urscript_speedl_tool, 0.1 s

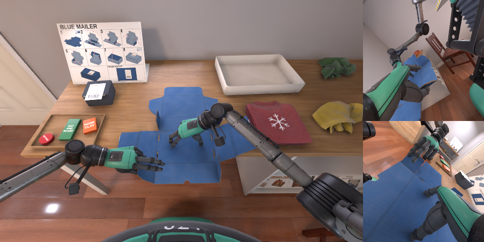R 20 571 326, -3 100 1, -100 -3 -2, 96, tips 15 -13 122, 24 106 124, 6 106 125, -10 40 66, -21 39 60. L -136 554 207, 47 88 2, -88 47 1, 66, tips 21 -44 122, 24 -123 116, 4 -127 121, -10 -40 66, -21 -39 60. Base. Head 0 49. Camera 585, 0 79 62, 100 0 0

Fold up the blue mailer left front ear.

speedl(in_tool([0.000, 0.000, 0.000, 0.00, 0.00, 0.00]), a=5) # right
rq_move(0) # right
set_thumb([0.000, 0.000, 0.000]) # right
set_index([0.000, 0.000, 0.000]) # right
set_middle([0.000, 0.000, 0.000]) # right
set_ring([0.000, 0.000, 0.000]) # right
set_little([0.000, 0.000, 0.000]) # right
speedl(in_tool([-0.009, -0.088, -0.027, -0.15, -0.01, 0.01]), a=5) # left
rq_move(84) # left
set_thumb([0.000, 0.000, 0.000]) # left
set_index([0.000, 0.000, 0.000]) # left
set_middle([0.000, 0.000, 0.000]) # left
set_ring([0.000, 0.000, 0.000]) # left
set_little([0.000, 0.000, 0.000]) # left
set_base([0.000, 0.000, 0.00])
set_head([0.00, 0.00])
